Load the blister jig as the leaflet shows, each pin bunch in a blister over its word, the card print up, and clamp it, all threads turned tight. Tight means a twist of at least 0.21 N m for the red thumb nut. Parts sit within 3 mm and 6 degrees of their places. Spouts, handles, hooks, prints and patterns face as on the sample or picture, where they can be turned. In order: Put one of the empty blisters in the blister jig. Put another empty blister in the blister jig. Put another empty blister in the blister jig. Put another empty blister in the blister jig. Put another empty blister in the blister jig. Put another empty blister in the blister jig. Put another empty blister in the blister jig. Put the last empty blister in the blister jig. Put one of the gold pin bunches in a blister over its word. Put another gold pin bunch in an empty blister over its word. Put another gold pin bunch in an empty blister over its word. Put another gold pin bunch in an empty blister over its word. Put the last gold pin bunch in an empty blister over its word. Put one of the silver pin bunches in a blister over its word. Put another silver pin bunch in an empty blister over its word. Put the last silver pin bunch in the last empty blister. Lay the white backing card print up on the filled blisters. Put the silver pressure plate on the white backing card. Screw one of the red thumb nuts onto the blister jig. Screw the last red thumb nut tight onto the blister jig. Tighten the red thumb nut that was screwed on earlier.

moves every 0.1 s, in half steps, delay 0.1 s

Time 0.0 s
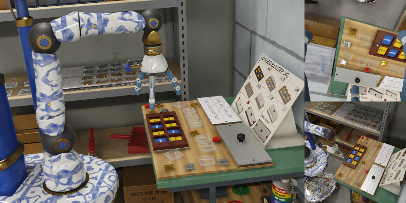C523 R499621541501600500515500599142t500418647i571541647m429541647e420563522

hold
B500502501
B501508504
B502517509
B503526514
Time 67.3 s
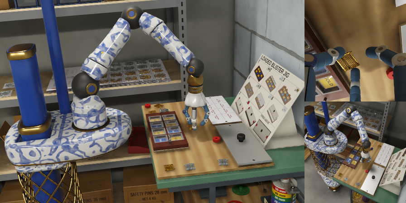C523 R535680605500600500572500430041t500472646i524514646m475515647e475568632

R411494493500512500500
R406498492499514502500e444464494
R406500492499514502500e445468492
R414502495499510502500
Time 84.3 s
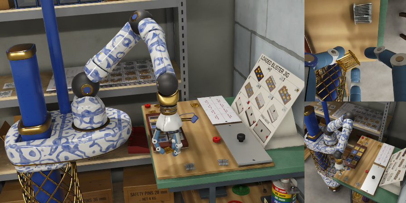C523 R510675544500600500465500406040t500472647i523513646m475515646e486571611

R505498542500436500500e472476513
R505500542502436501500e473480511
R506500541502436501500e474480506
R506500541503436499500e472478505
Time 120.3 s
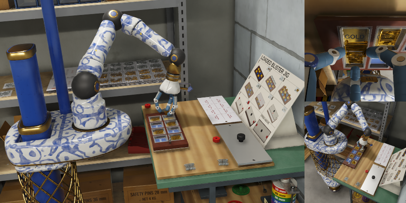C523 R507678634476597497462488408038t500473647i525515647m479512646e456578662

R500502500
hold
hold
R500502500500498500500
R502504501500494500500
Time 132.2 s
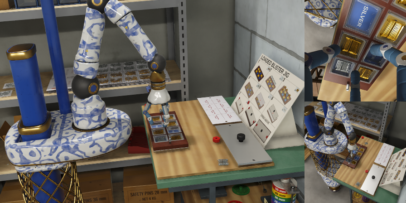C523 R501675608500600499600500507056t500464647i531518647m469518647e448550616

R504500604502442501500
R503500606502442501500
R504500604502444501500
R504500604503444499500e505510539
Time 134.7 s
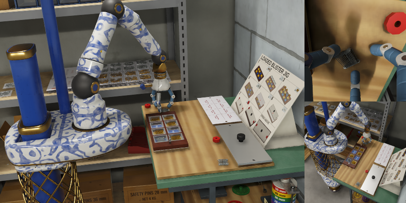C523 R503688671500600500525500597056t500464647i531518647m469518647e458564643

R500508500t500512500i489494500m511494500
Rt500512500i489494500m510494500
Rt500502500i497498499m505497499
Rt500499499
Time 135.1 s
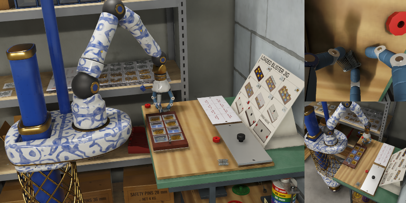C523 R503689671501600500525500597038t500474647i521512647m474516648e458564644

hold
hold
R498502499t500503499i499499500m505497499
R498500499
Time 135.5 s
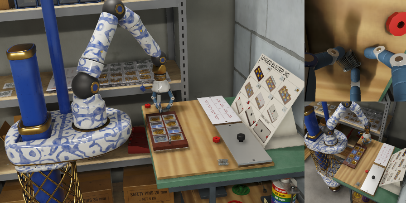C523 R503689671501600500525500597040t500472647i522513646m474515647e458564644

R498498499
hold
R500496500m503496499
R500486500
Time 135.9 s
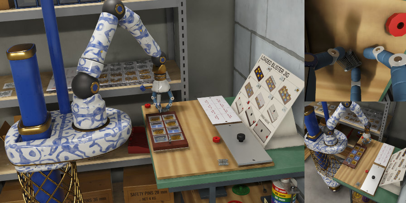C523 R503689671500600500525500597038t500472646i521512646m476516647e458564643

R500474500
R499458497e476482486
R499444494500496500500
R496446478500488500500
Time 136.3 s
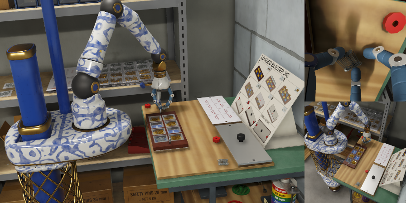C523 R503682670500600500525500597038t500472646i521512646m476515647e454560640

R493456454500478500500
R487474426500466500500
R481490407499456502500
R479498396499452502500
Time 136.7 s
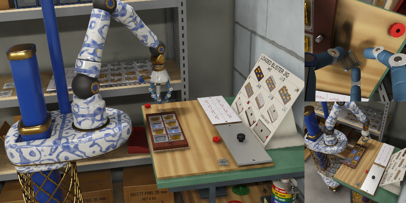C523 R501674659500600501505499600038t500472646i521512646m476515647e450554628

R480500394499450502500
R480500394500448500500
R480500394498448499500
R480502397497450501500
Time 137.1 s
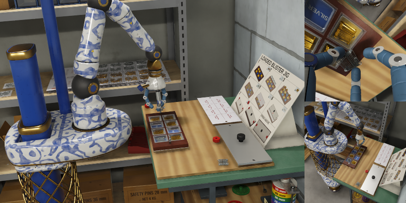C523 R496674636500600501468499595038t500472646i521512646m476515647e447549615

R482506406499456502500
R486514428499466502500
R489522452497476501500
R496524478498488499500
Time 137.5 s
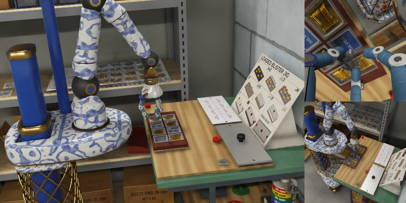C523 R493677618500600501443499582038t500472646i521512646m476515647e446549610

R500520493
R501510498
hold
R500500500
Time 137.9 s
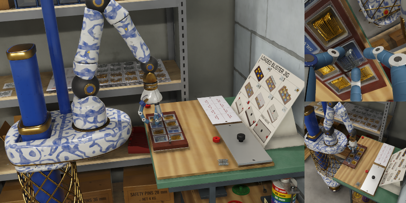C523 R493680617500600500440500580038t500472646i521512646m476515647e448549611

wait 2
R500502500500502500500
R500504500
R500508500500504500500
R499508502500504500500
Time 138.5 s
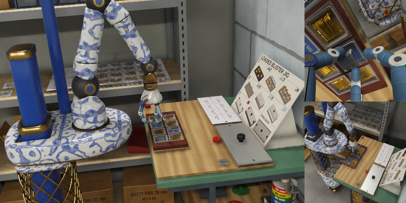C523 R493681617500600500441500581038t500472646i521512646m476515647e449550611

R499506502
R500504500500502500500t500502500m502496499
Rt500501500m501499500
Rt500499500m500501500
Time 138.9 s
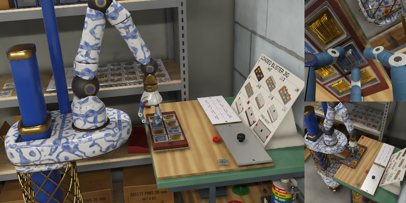C523 R493682617500600500443500582038t500472647i521512646m476515647e450550612

Ri501501500m499501500
Rt500498500i502501500m498501500
Rt500497500i503502500m497501500
Rt500494500i507504500m495502500
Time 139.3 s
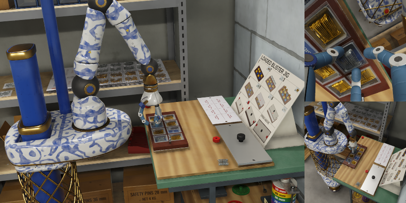C523 R493682617500600500443500582041t500470647i522512646m475517647e450550612

Ri508505501m494502500
hold
Rm498500499
Ri502501500
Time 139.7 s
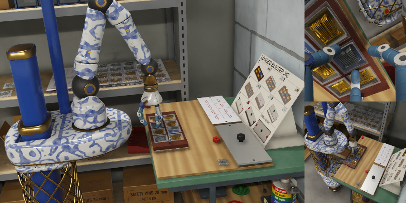C523 R493682617500600500443500582055t500465647i530517647m469518647e450550612

hold
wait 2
R500488500
R502478497500502500500
R512468486500512500500
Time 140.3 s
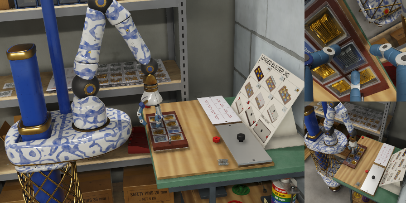C523 R493680617500600500443500582055t500465647i531518647m469518646e448549611

R523466472500524500500
R539476454500540500500
R551490438499554502500e530508506
R560498429499564502500e545514511
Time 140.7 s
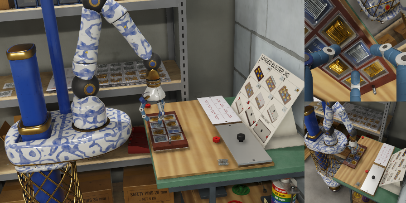C523 R499675609500600500463500593055t500465647i531518647m469518646e449549609

R561500428498566499500e552516509
R560500425498566499500e554518505
R562500423498566499500
R563500424498566499500
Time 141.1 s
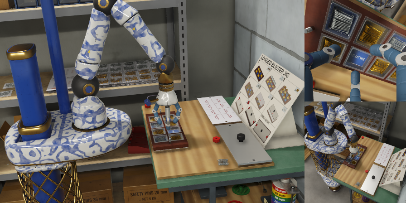C523 R512675594500600500511500599055t500464647i531518647m469518646e461554610

R562500426498566499500
R562500426498566499500
R562500423498566499500
R560500425498566499500
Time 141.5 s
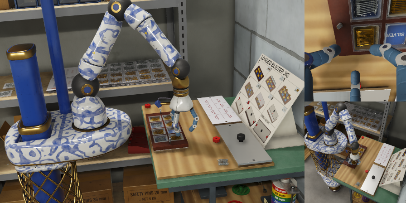C523 R526675578499600500556500583055t500464647i531518647m469518646e474561609

R562500426498566499500
R563500424499566497500e562552487
R562500423499566497500
R562500423498566499500
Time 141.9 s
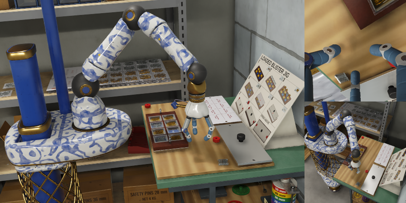C523 R539675561499600500589500546055t500464647i531518647m469518646e488572606

R559502427498564499500
R553510437498556499500
R541518450498544499500
R526530469499528497500
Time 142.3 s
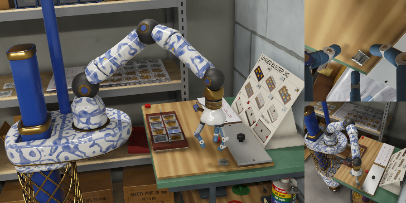C523 R551676547499600500600501504055t500464647i531518647m469518646e498584598

R512538486499512497500
R502532497
R500522500
hold
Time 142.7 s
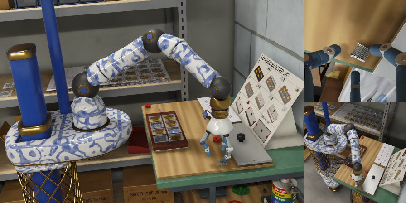C523 R553683544500600500600500495055t500464647i531518647m469518646e500588596

R500502500
hold
R500500500
hold
R500504500
